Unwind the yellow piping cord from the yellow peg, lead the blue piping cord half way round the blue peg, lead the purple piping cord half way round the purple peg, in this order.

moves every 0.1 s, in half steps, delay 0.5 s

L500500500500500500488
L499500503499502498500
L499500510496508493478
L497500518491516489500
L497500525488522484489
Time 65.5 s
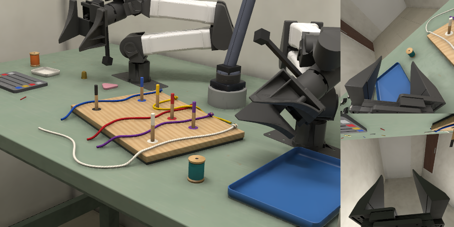C520 R439575592440517422580509440075 L540575473427540444479565573075

L496502531484528482500
L496504535482530478488
L496504535480532480500
L496504535480532480500
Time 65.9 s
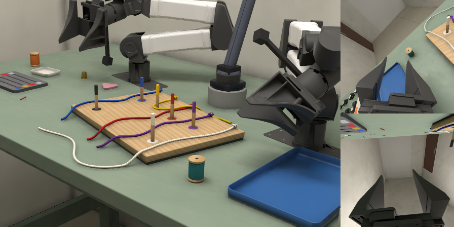C520 R439575592440517422580509440075 L540575474427541446483566573051

L496504535480534480500
L499504536480534480500
L499506536478534481500
L497506537477534482500
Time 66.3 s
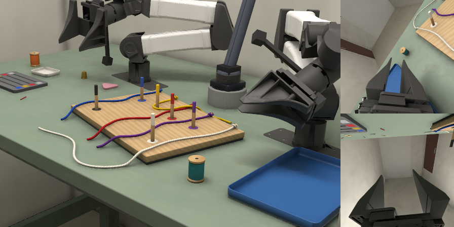C520 R439575593440517422580509440075 L540575479423545454504575566028

L496504535478534483500
L498504534478534483500
L498506534478534483500
L498506534479534485500
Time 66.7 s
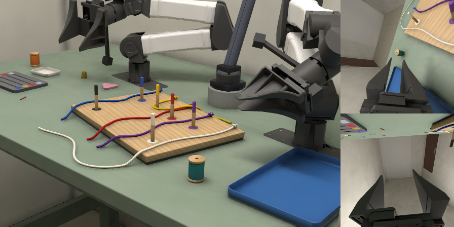C520 R439575593440517422580509440075 L539576486421550465528580552028

L498506534479534485500
L498506534479534485500
L498508534477534486500
L500508533477534486500
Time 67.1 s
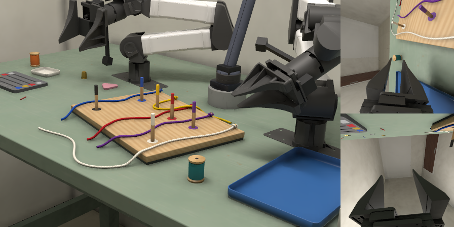C520 R439575593440517422580509440075 L539577493420554475546583532028

L499506532476534489500
L498506530476534489500
L498506530476536489500
L499506529476536489500
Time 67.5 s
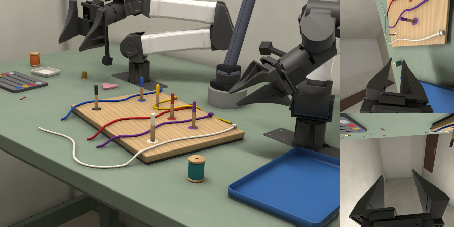C520 R439575593440517422580509440075 L538578500421559486559580508028

L499506529476534492500
L498508530476534492500
L498508530477536493500
L498506530477536493500
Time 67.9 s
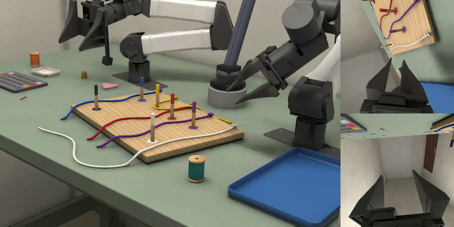C520 R439575593440517422580509440075 L538580506423564495564575482028

L499506529477536493500
L499506529477536493500
L498506530478538495500
L498506530478538495500
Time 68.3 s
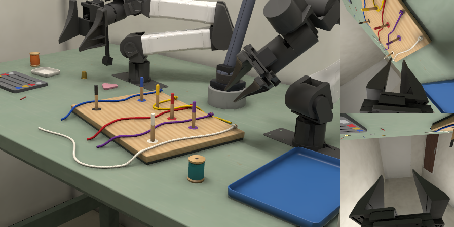C520 R439575592440517422580509440075 L538581512427568503560567456028

L498506530478538495500
L499506529479536497500
L499508529479538497500
L499508529480538498500
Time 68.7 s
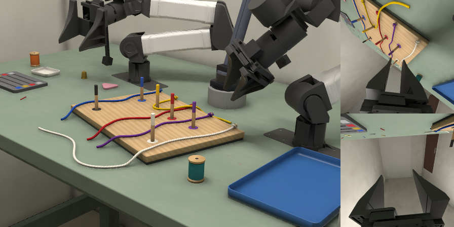C520 R439575592440517422580509440075 L538582518431572510550556434028

L498506530480540498500
L498506530480540498500
L498506530478538499500
L499508532480538498500
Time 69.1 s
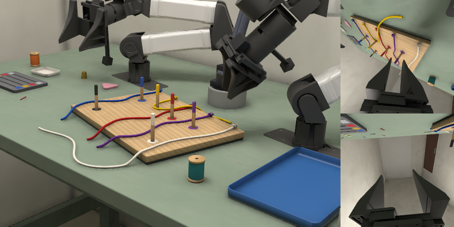C520 R439575593440517422580509440075 L538584524437576516533545417028

L499508532481540500500
L499508532481540500500
L499508529482540502500
L499508529482540502500
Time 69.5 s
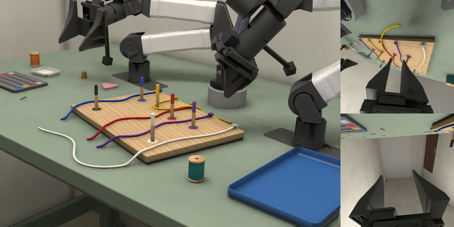C520 R439575592440517422580509440075 L538585529443579521510533406028

L498508530482540502500
L498508530482540502500
L498510530482540502500
L498510527484538501500
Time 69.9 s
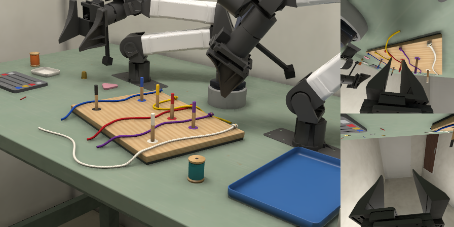C520 R439575593440517422580509440075 L538587535449582525486520403028

L498512523487532501500
L499512517491526501500
L499510513494516502500
hold
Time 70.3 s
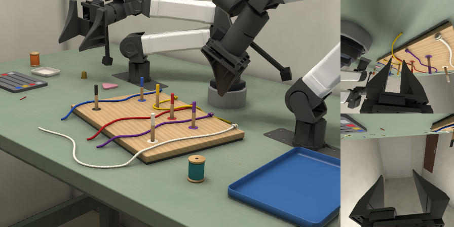C520 R439575592440517422580509440075 L538588541455585528460509409028

hold
L500500500500502500500
hold
hold
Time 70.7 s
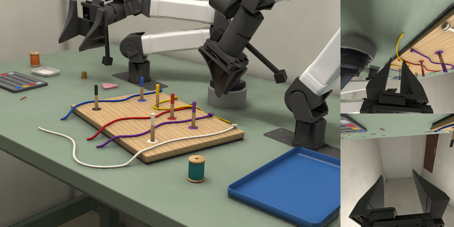C520 R439575593440517422580509440075 L538591545460587529443502418028

L500502500500498500500
L502504499501492502500
L505508497504484502500
L505514497504476502500
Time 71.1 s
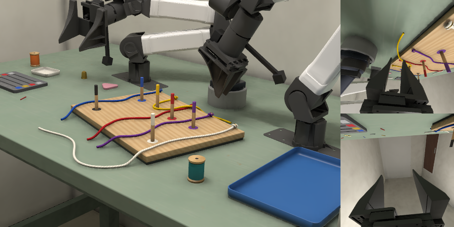C520 R439575593440517422580509440075 L538591545461587529442501419028

L504518495506470501500
L502522496506468501500
L502528496506470501500
L502534496504476502500
L502536496502484503500
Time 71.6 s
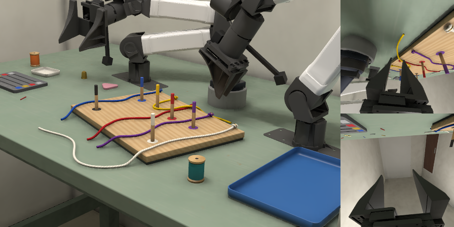C520 R439575592440517422580509440075 L538592545459587528446501416028

L502536499501492502500
L500534500
L500534500
L500524500
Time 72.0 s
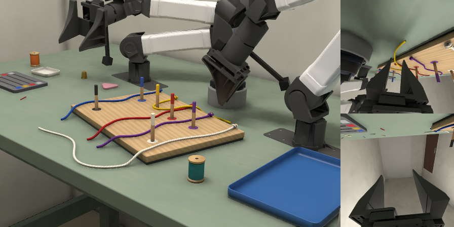C520 R439575593440517422580509440075 L539596544453586522463504407028

L500512500
hold
L500504500500500500472
hold
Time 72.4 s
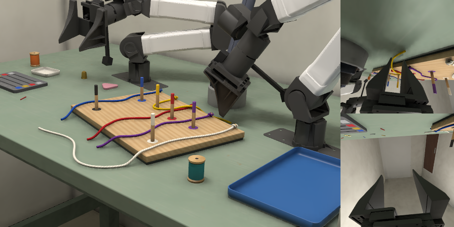C520 R439575592440517422580509440075 L539603544451585520470505405028

hold
L500502500
L500500500
L500490500
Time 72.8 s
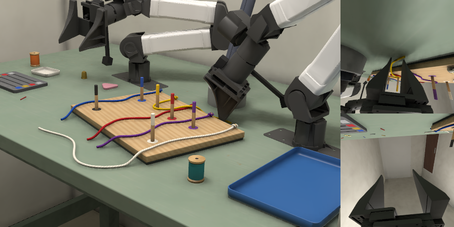C520 R439575593440517422580509440075 L540605544451585520470504405028

L498478501
L491462501
L487454499501500502500
L485456498501502502500
L486468497
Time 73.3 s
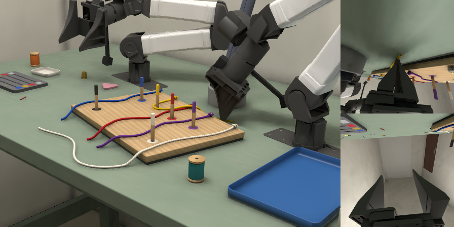C520 R439575593440517422580509440075 L539605544451585520469504405002

L492482498
hold
hold
L500496500
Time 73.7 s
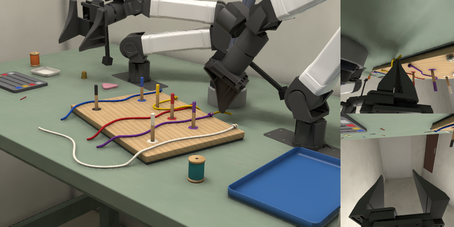C520 R439575592440517422580509440075 L538599544451585520470505405002

L490486499500502500500
L480472498501504502500
L460452497502506503500
L444438493502506506500
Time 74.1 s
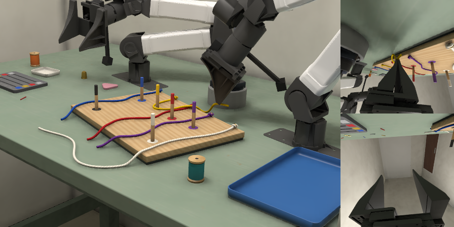C520 R439575592440517422580509440075 L536595543450584520469505405002

L425430490504508510500
L415434485504508510500
L403442481503510508500
L397456475503510505500
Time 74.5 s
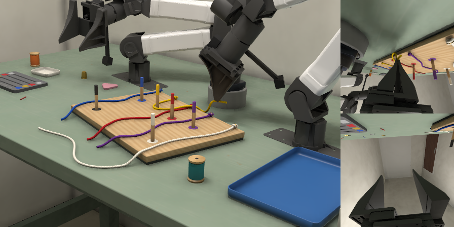C520 R439575592440517422580509440075 L534593543450584521468505405002

L393472466502510503500
L393484461502508503500
L389492471500508504500
L387496486502508506500
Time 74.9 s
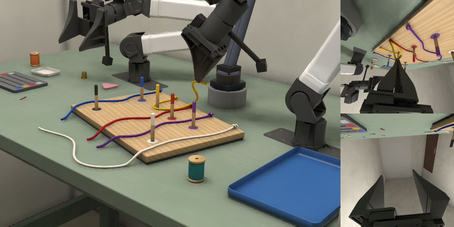C520 R439575593440517422580509440075 L521581542447581525463505407002

L384500500503510505500
L387504505503510505500
L393520492502510503500
L406540474502510503500
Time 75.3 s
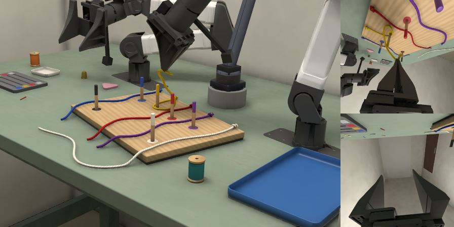C520 R439575593440517422580509440075 L501574536446579530458505410002

L425566464502508503500
L445586466502508503500
L465588475502506503500
L479578485
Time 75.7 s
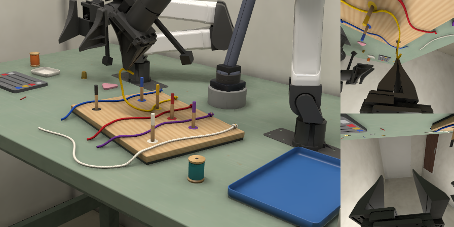C520 R439575593440517422580509440075 L480574535445576534452505412002

L490564492501502502500
L495550496
L500530500500502500500
hold
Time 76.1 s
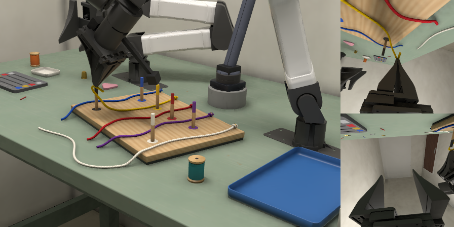C520 R439575593440517422580509440075 L465585530446575538448505415002

L499504498
hold
L498502501500500500526
hold
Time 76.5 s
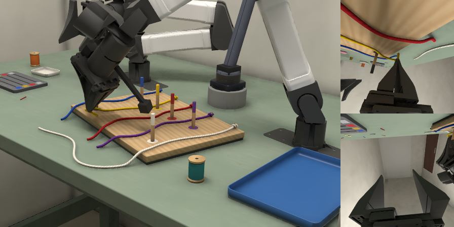C520 R439575592440517422580509440075 L462597528446574540446505416002

hold
hold
R501500497500500500488 L499496498
R504500491503496498500 L504482495
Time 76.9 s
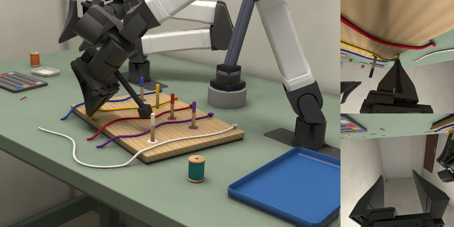C520 R439575593440517422580509440075 L462599528446574540446505416002

R507498481507492493483 L514466489
R510500468511486488500 L533448470500498500500
R515502453516482485488 L553438450499496498500
R519506443523478483500 L571440436499494498500
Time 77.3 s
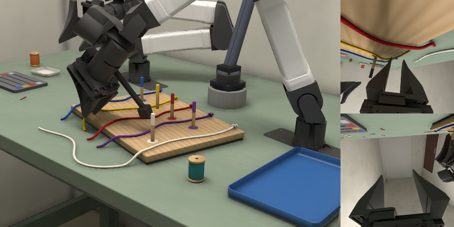C520 R439575593440517422580509440075 L462599528446574540446505416028

R521508439527476483489 L584448430499494498500
R521510437527476483500 L591454426499494498500
R522510434527476483500 L593458422501492497500
R523512436528476485500 L593462422501492497500
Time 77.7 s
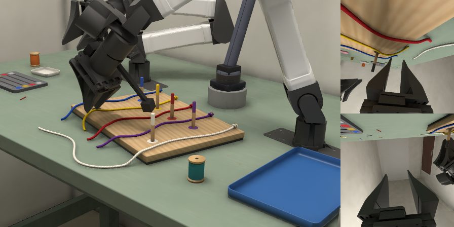C520 R440574589444522420583508444051 L465594525446574539446505416028

R523512436529474486500 L591464423500492496500
R521514437529476486500 L591468423498492497500
R521514437530476488500 L593472422499492498500
R521516439530478491500 L595476421499494498500
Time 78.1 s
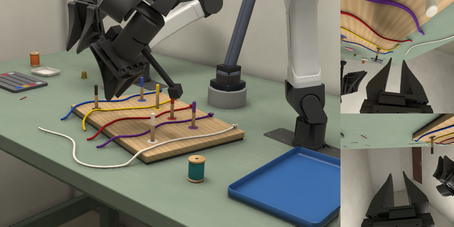C520 R444575578460540417591506459028 L479583512445575536450505414028

R520520445528478492500 L596478420501494497500
R515522457523482495500 L593482422501492497500
R511522472517488497500 L586486427500492500500
R505516485 L566494444500494500500
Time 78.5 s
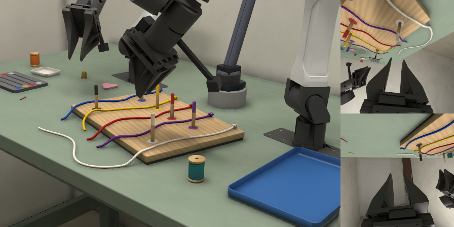C520 R448577565478558421597503475028 L496576497444577532455505411028

R501508494504498500500 L548502460
L527504478
hold
R500500500
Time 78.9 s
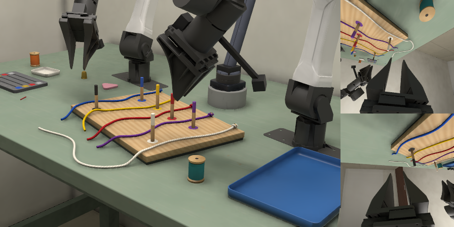C520 R452581555492572431599501489028 L514572481444578529460505409028

hold
R499502498
R500512488499500498500
R499528477500502496500
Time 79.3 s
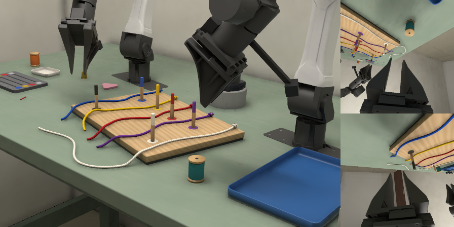C520 R452583553494574433600500491028 L524572472443578527462505407028

R500550474498504494500
R501566478498504494500
R500564486
R499554491499502498500
R500544496
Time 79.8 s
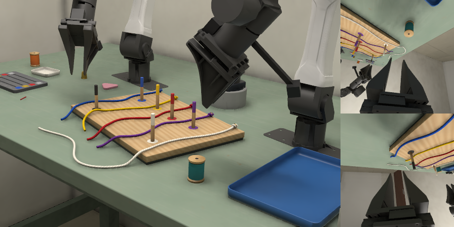C520 R452583552495574433600500491028 L524572472443578527462504407028

R502538499
R502524499
hold
hold
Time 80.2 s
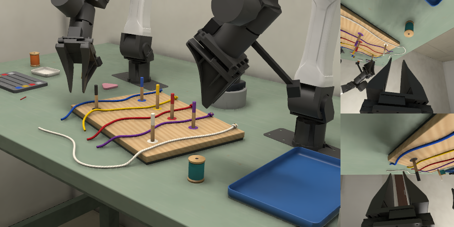C520 R452594548496574433599496489028 L524572472443578527462504407028

R502506503502500499472
hold
hold
hold
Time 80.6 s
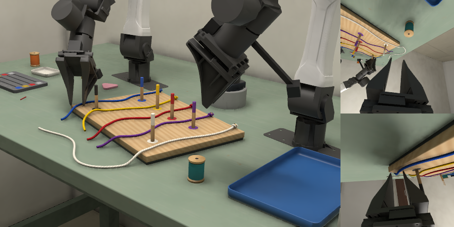C520 R452600547495573432599496489028 L524572472443578527462504407028

R503502505
R504490507
R507474507503498498500
R511456507502494499500
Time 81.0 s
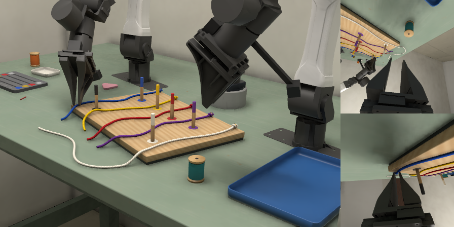C520 R452600547495573432599496489003 L524572472443578527462504407028

R513452506502492499500
R513460506502490499500
R510476505500490500500
R508488502500494500500
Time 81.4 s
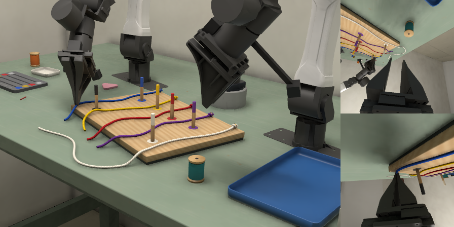C520 R452600547495573432599496489001 L524572472443578527462504407028

hold
hold
hold
hold
